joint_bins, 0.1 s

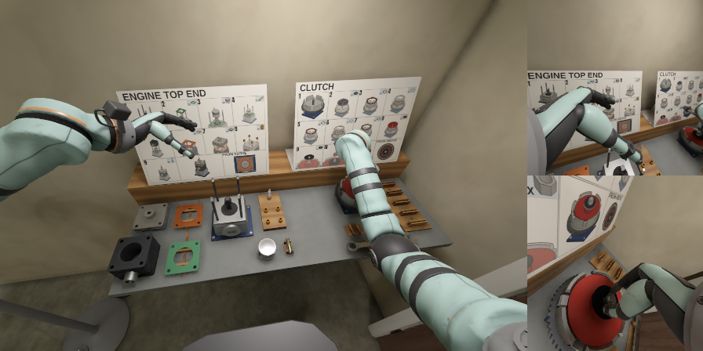R joints 39 20 7 76 31 -141 133, 525 -423 932, 0 -1 -100, -4 -100 1, 10, tips 9 23 104, 13 54 105, 5 38 53. L joints 58 65 -36 123 80 -61 108, 480 89 1194, 6 -78 -62, -100 -4 -4, 81, tips 13 10 103, 18 -89 104, 3 -89 105. Torso joints 315. Base. Camera 107 -11 1447, 69 -11 -71, -14 -99 1

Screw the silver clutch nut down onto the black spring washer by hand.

117 144 117 144 141 153 93 50 129 125 128 128 130 128 128 128 129 128 128 128 128 128 128 128 255 128 128 128 128 128 128 128 128 128 128 128 128 128
